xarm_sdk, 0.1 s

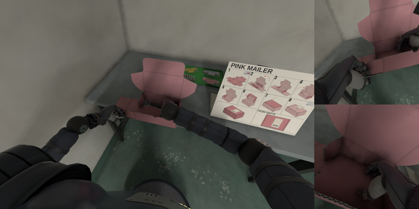R 518 103 19, 6 19 -98, 100 -1 5, 58, tips 17 14 124, 21 85 125, 4 90 126, -13 85 122, -28 87 110. L 411 304 36, 28 -42 -87, -96 -17 -22, 7, tips 15 -36 124, 21 -58 125, 4 -58 125, -12 -58 122, -28 -61 109. Base. Head 16 51. Camera 122 21 586, 61 18 -78, 28 -96 0
right.set_servo_cartesian([517.6, 102.5, 19.0, 176.9, -11.1, 90.0])
right.set_gripper_position(517)
right.move_thumb(17.0, 13.8, 124.0)
right.move_index(20.6, 84.6, 125.0)
right.move_middle(3.8, 89.8, 125.9)
right.move_ring(-12.9, 85.3, 122.0)
right.move_little(-27.5, 87.1, 109.6)
left.set_servo_cartesian([410.6, 304.1, 36.4, -165.6, -26.6, -86.3])
left.set_gripper_position(58)
left.move_thumb(15.1, -36.1, 124.3)
left.move_index(21.1, -57.5, 125.0)
left.move_middle(4.0, -57.8, 125.1)
left.move_ring(-12.5, -58.2, 121.7)
left.move_little(-28.0, -60.6, 109.0)
base.move(0.0, 0.0, 0.0)
head.move(16.5, 50.9)

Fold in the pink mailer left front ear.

right.set_servo_cartesian([513.7, 101.6, 8.4, 177.2, -10.7, 89.9])
right.set_gripper_position(713)
right.move_thumb(13.4, -10.7, 121.5)
right.move_index(20.5, 84.8, 124.9)
right.move_middle(3.9, 85.5, 124.9)
right.move_ring(-13.0, 84.8, 121.9)
right.move_little(-27.5, 87.4, 109.5)
left.set_servo_cartesian([424.2, 302.0, 35.8, -166.2, -26.7, -86.0])
left.set_gripper_position(63)
left.move_thumb(15.3, -35.5, 123.8)
left.move_index(21.1, -57.6, 125.0)
left.move_middle(4.0, -58.0, 125.9)
left.move_ring(-12.5, -58.1, 121.7)
left.move_little(-28.0, -61.4, 109.0)
base.move(-0.2, 0.0, 0.0)
head.move(16.4, 50.9)
